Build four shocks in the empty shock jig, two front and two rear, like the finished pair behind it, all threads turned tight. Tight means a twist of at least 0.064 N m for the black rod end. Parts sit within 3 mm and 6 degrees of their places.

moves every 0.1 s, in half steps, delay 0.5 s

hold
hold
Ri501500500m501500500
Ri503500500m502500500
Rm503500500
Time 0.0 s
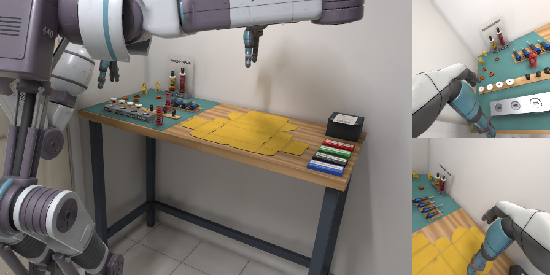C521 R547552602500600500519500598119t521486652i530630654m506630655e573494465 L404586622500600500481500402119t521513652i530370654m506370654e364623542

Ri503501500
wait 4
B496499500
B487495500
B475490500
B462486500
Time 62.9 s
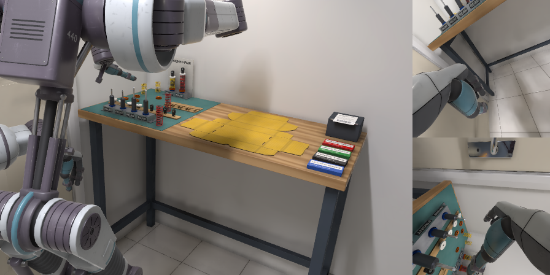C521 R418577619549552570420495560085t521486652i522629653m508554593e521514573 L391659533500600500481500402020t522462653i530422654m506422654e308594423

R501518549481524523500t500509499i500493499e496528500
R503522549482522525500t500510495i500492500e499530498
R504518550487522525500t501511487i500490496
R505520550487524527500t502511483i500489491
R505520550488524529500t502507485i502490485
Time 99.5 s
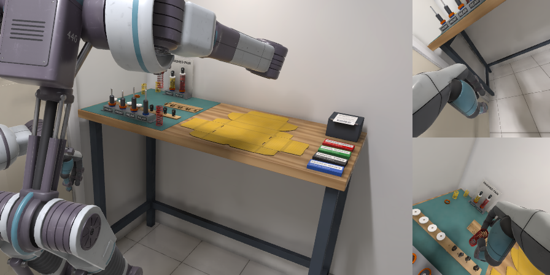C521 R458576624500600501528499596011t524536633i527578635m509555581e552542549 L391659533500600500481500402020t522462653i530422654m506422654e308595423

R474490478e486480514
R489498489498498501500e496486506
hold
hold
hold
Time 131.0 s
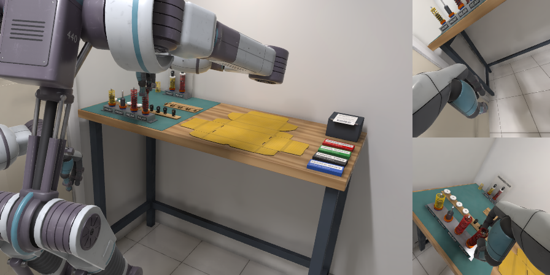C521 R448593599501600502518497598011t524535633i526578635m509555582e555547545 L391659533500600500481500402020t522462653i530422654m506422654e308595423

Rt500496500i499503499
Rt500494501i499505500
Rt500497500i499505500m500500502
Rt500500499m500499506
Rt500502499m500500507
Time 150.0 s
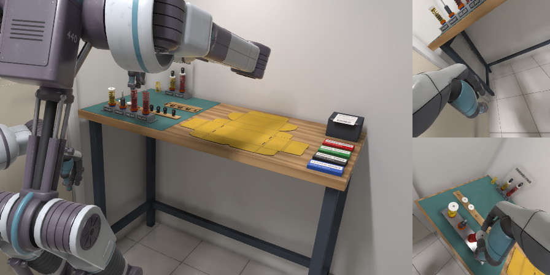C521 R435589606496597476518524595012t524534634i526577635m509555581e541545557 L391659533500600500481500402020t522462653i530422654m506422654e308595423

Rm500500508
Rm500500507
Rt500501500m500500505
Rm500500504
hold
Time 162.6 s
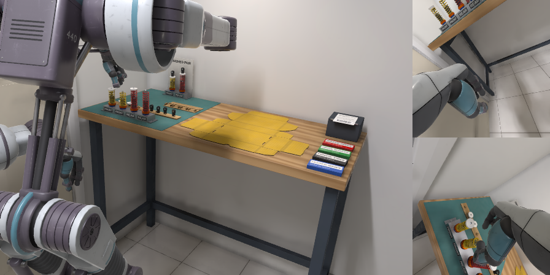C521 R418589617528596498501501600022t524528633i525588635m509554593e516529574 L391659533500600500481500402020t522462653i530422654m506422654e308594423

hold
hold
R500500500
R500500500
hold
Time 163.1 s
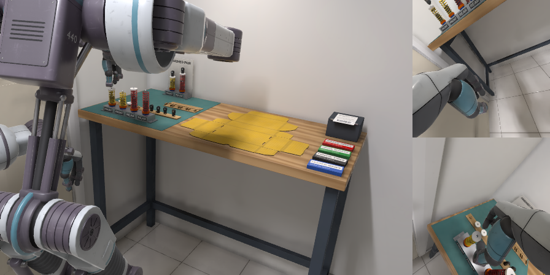C521 R410590621503600499507501600023t524528633i525589635m509554593e520537572 L391659533500600500481500402020t522462653i530422654m506422654e308595423

hold
R500502500513494501500t500497500i499503500
R499504498526488500500
R498504496532486500500i500502500
R499504498533486502500e523506486
R499512498527486502500
R499518498520490501500
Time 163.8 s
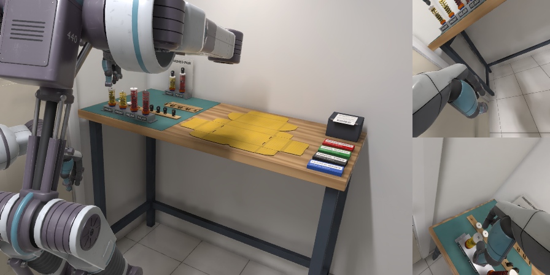C521 R409590622500600499507501600023t524528633i525589635m509554593e520537571 L391659533500600500481500402020t522462653i530422654m506422654e308595423

R499530498511494500500
R501532502
R500530506e499512498
R499520509
R498508510
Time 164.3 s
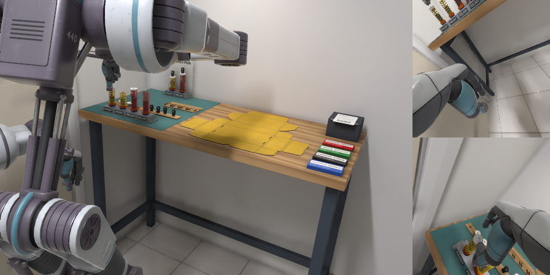C521 R409591623499597525496475597027t524525633i525591635m509554593e525539568 L391659533500600500481500402020t522462653i530422654m506422654e308594423

R499502507
R500500506
R500500506
hold
hold
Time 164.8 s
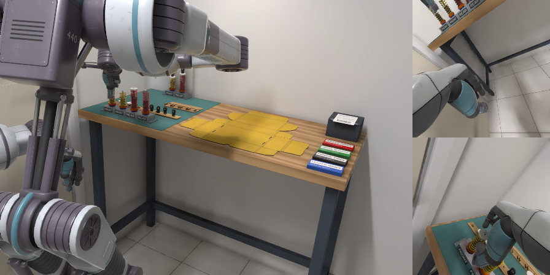C521 R409598624498596529493471595027t524525633i525591635m509554593e526543567 L391659533500600500481500402020t522462653i530422654m506422654e308595423

R500500496
R501500491
R502500488
R502500488
hold
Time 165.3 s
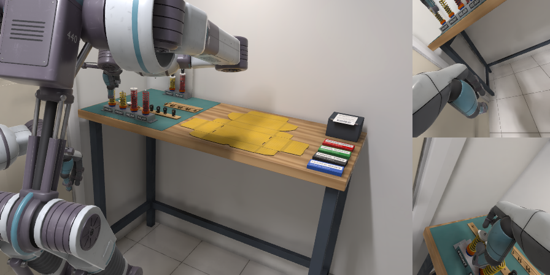C521 R409598625498596529493471595027t524525633i525591635m509554593e526543567 L391659533500600500481500402020t522462653i530422654m506422654e308595423

hold
hold
R499482498
R500460500e502474506
R503434503496500500500e506454508
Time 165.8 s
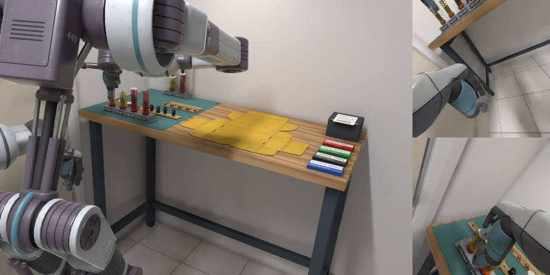C521 R409598623498596529493471595027t524525633i525591635m509554593e526544567 L391659533500600500481500402020t522462653i530422654m506422654e308595423

R511428511491500499500t500502500i500498500e509448507
R533462534484500498500e524462496
R558506556478500498500t500504500i500496499m500500497e535480486
R572532570476500499500t501500500i500499500m500501500e540490481
R571538568478500498500t500502499i500498499m500500499e532494483
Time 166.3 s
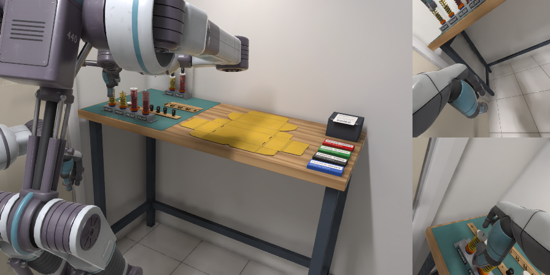C521 R409594623498596529493471595027t524525633i525591635m509554593e526542567 L391659533500600500481500402020t522462653i530422654m506422654e308595423

R554546551480500499500t500501500i500501500m500500502e517504489
R531550533482500499500t500501500e503510497
R516546517487500499500e497514499
R508526510t500499500
R504510505498500501500
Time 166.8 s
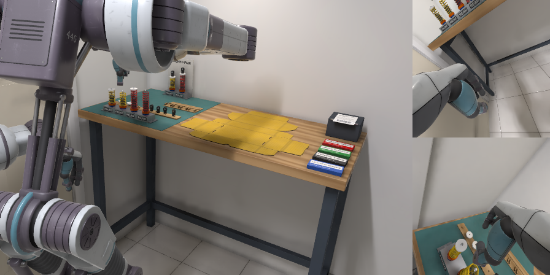C521 R419588632499599515493485599023t524528633i525588635m509554591e533533566 L391659533500600500481500402020t522462653i530422654m506422654e308594423

hold
hold
R500500500
hold
hold
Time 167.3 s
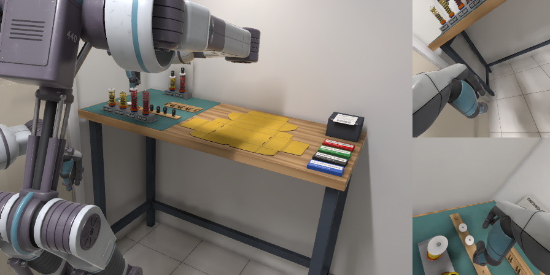C521 R428599640500600501493499600023t524528633i525589635m509554593e534535564 L391659533500600500481500402020t522462653i530422654m506422654e308594423

R491526499
R483552501499500498500
R482566499e478532505
R487556501e484526502
R494542500e491522499
R497530499e495518498
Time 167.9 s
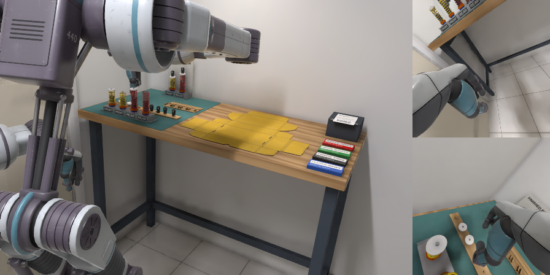C521 R428600640500600500493500600023t524528633i525589635m509554593e535536564 L391659533500600500481500402020t522462653i530422654m506422654e308594423

R500514500e499508498
Re500502500
hold
R500500500t500501500i500499500
Rt500505500i500495500
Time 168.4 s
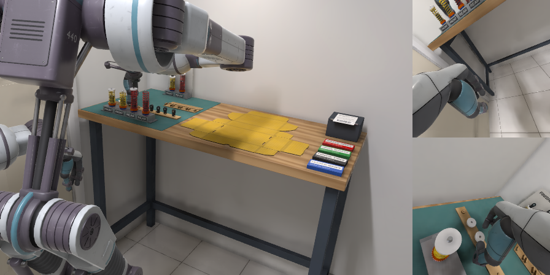C521 R425613640501600499493501600023t524528633i525589635m509554593e530543565 L391659533500600500481500402020t522462653i530422654m506422654e308595423

hold
Ri501495500
Rt500502500i501495500
hold
Rt500496500i500496500
Rt500496500i500496500
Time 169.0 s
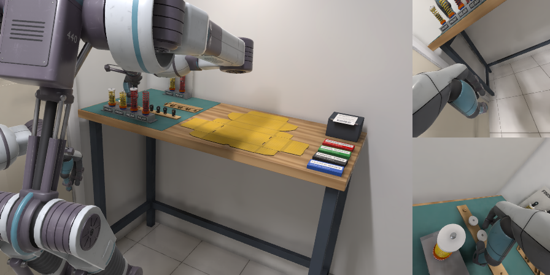C521 R425615640500600500493500600022t524529633i525588635m509554593e530544565 L391659533500600500481500402020t522462653i530422654m506422654e308595423

Rt500500499i500499500
Rt500504499i500499499m500500497
Rt500505499i500499499m500499496
Rt500504500i500498499
Ri500497499m500500496
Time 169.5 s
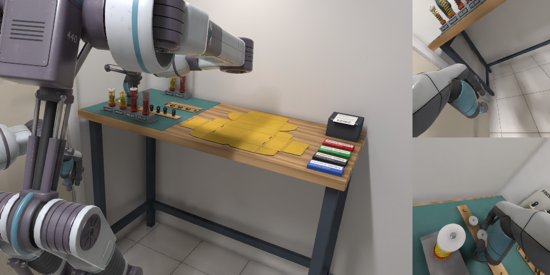C521 R425615640500600500493500600015t524532633i526580635m509554593e530544565 L391659533500600500481500402020t522462653i530422654m506422654e308595423

Rm500500496
Rt500502499m500500496
Rm500500496
Ri501496499m500500496
R500500500
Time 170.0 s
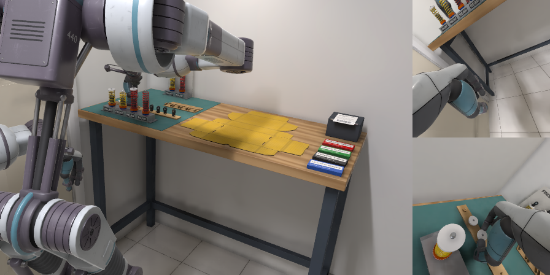C521 R425615640500600500493500600013t524533633i526579635m509553589e530544565 L391659533500600500481500402020t522462653i530422654m506422654e308595423

R500492500m500501498
R500480500
R500464500
R500450500500502500500e504472505
R498426501500506500500e502458510
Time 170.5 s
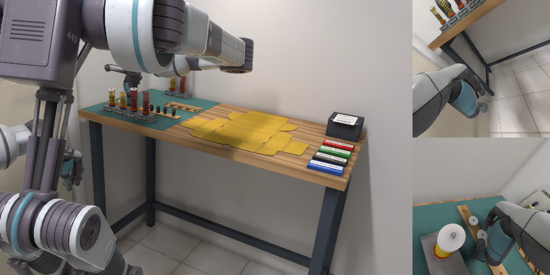C521 R425615640500600500493500600012t524534633i526579635m509554583e530544565 L391659533500600500481500402020t522462653i530422654m506422654e308595423

R499404498500512500500e498450512
R497398486500518500500e496450512
R495408467500520500500e496456510
R492446434499518498500e498478505
R491478411499518498500e501494502
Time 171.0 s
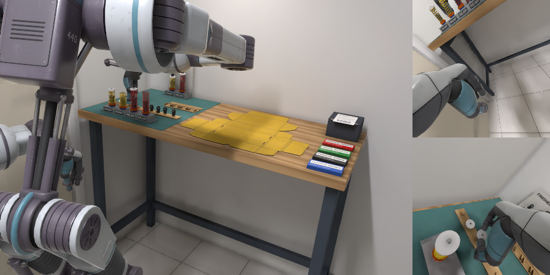C521 R425608640500600500493500600012t524534633i527579635m509555581e531540565 L391659533500600500481500402020t522462653i530422654m506422654e308595423

R491500404499516498500
R492502417499514498500
R493502440497508499500t500502499i500497499m500501499
R495504461497504499500
R499502481
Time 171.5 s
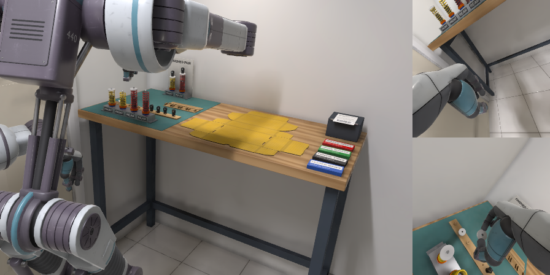C521 R424586633500600501508499600012t524534633i527579635m509555581e531530567 L391659533500600500481500402020t522462653i530422654m506422654e308594423

hold
hold
hold
hold
R498508501496500502500e500498500
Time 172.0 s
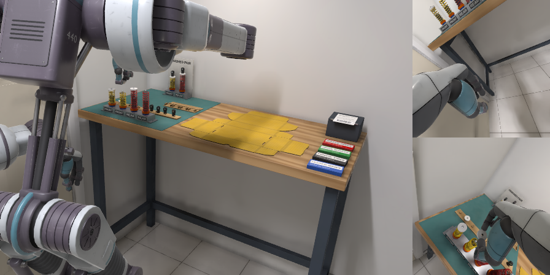C521 R422586615500600501518499598013t524534633i526579635m509555581e531533567 L391659533500600500481500402020t522462653i530422654m506422654e308595423

R501518502492500501500
R502522504490500502500
R502520504490500502500
R500518500
R500516500
R500514500
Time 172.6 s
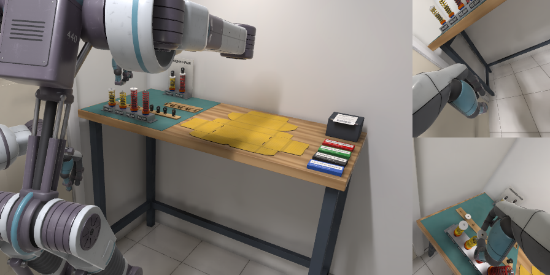C521 R422587614500600498518502598013t524534633i526579635m509556580e530532567 L391659533500600500481500402020t522462653i530422654m506422654e308595423

R500512500
R500512500
R500514500
R500516500
R500516500i500498500
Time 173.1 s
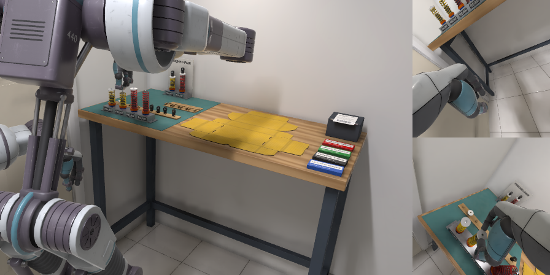C521 R422592614499600493518507598013t524534633i526579635m509556580e530535567 L391659533500600500481500402020t522462653i530422654m506422654e308595423

R500510500t500501500i500499500e500500500
Rt500499500i500500499e500496500
Ri500501500
R500502500t500499500
Rt500499500i500501500
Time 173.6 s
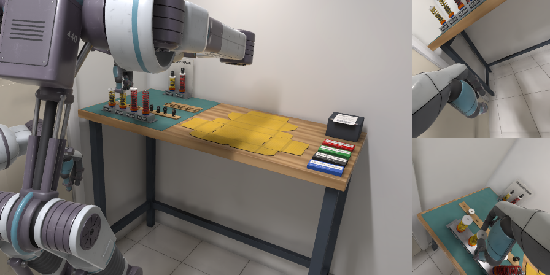C521 R422595614499600493518507598013t524534633i526579635m509556580e530537566 L391659533500600500481500402020t522462653i530422654m506422654e308595423

Rt500497500i500503500
Rt500496500
hold
Rt500501500i499502500m500499505
Rm500499509
Rm500499509
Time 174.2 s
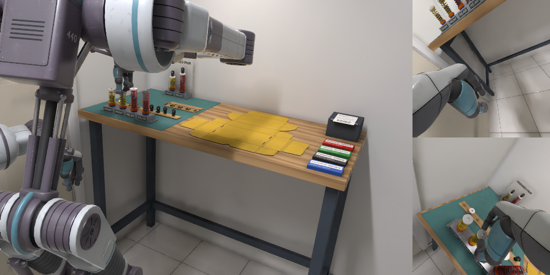C521 R422596614499600493518507598015t524533634i526581635m509556580e530537566 L391659533500600500481500402020t522462653i530422654m506422654e308594423

Rm500500507
Rm500500504
hold
R500496500
R500480500m500500501
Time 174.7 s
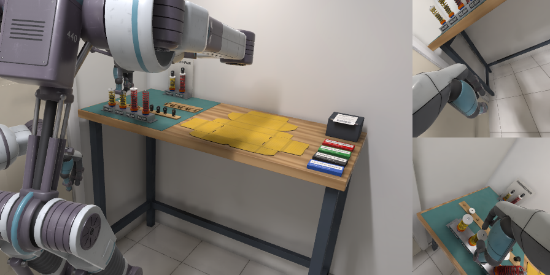C521 R422596614499600493518507598018t524531634i525585635m509554587e530537566 L391659533500600500481500402020t522462653i530422654m506422654e308594423

R500462506t500498500i500502500
R496464536502494499500t500496500i500504500e495474509
R490476569504488498500e488474513
R486488592504484500500e484482513
R487498600504482500500e483490511
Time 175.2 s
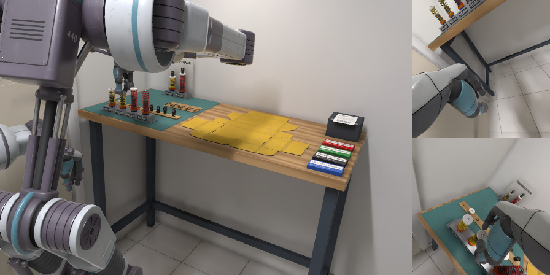C521 R422596614499600493518507598018t524532633i525585635m509554592e530537566 L391659533500600500481500402020t522462653i530422654m506422654e308594423

R487502600504480500500e480494510
R488512591505480502500e480502508
R494534563507482501500e492516501
R498556531507484501500e502530495
R500554511505488502500e505532491
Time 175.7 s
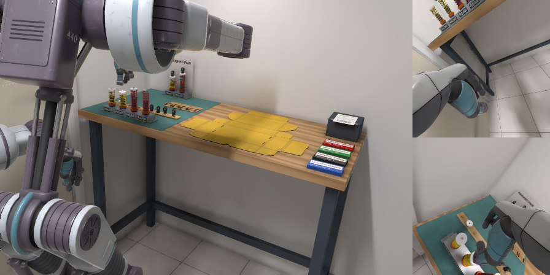C521 R420589629500600495509505599023t524528633i525589635m509554593e528532569 L391659533500600500481500402020t522462653i530422654m506422654e308595423

R500534506503494503500e506520493
hold
R499508498
hold
hold
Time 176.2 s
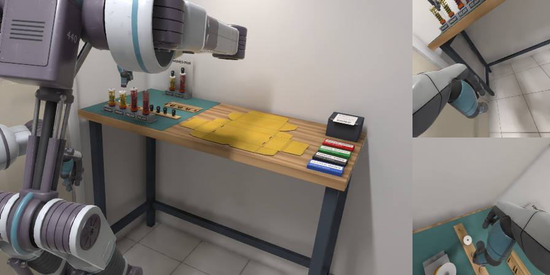C521 R418597646501600499493501600023t524528633i525589635m509554593e524534570 L391659533500600500481500402020t522462653i530422654m506422654e308595423

R500500500
hold
hold
R491526499
R482552499
R480566499
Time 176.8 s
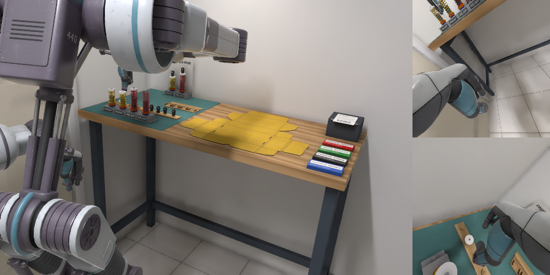C521 R418600647500600500491500600023t524528633i525589635m509554593e524536570 L391659533500600500481500402020t522462653i530422654m506422654e308595423

R487556501502498499500e483526501
R493542499
R497528499
R500516500
R500506500
hold
